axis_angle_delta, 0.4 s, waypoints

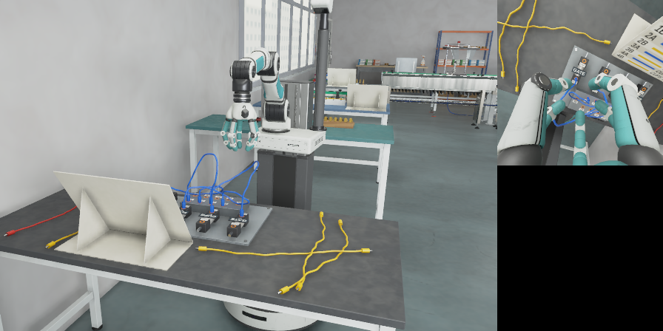R 747 135 1151, 11 3 -99, -37 -93 -6, 53, tips 0 -35 147, 33 -10 146, 20 28 146, -20 28 147, -33 -10 146. Base. Camera 2007 748 1499, -87 -40 -29, -42 91 1

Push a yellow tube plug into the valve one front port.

position: 0.0 0.2 0.0; rotation: -0.97 -0.24 -0.04 0.1; gripper: 5.3; thumb: 0.0 0.0 0.0; index: 0.0 0.0 0.0; middle: 0.0 0.0 0.0; ring: 0.0 0.0 0.0; little: 0.0 0.0 0.0
base: 1.2 11.2 -0.2
